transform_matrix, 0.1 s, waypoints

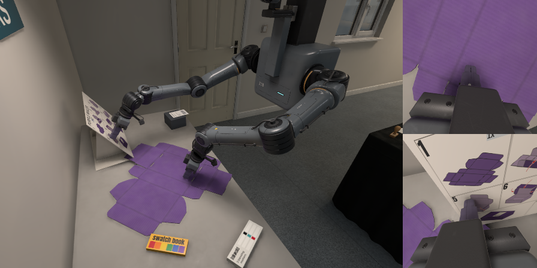R 818 -265 156, 57 -3 -82, -5 -100 0, 0. L 544 15 20, 32 -22 -92, -60 -80 -2, 0. Base. Camera 825 726 760, -38 -75 -55, -90 44 2
right matrix: 0.818 -0.055 0.572 0.818 -0.046 -0.998 -0.030 -0.265 0.573 -0.001 -0.820 0.156; gripper: 0.000
left matrix: 0.738 -0.595 0.318 0.544 -0.555 -0.803 -0.217 0.015 0.384 -0.016 -0.923 0.020; gripper: 0.000
base: 0.000 0.000 0.000

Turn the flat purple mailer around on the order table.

right matrix: 0.821 -0.060 0.567 0.816 -0.050 -0.998 -0.033 -0.265 0.568 -0.001 -0.823 0.154
left matrix: 0.736 -0.607 0.298 0.536 -0.565 -0.795 -0.221 0.014 0.371 -0.006 -0.929 0.012; gripper: 0.005
base: 0.000 0.001 0.000
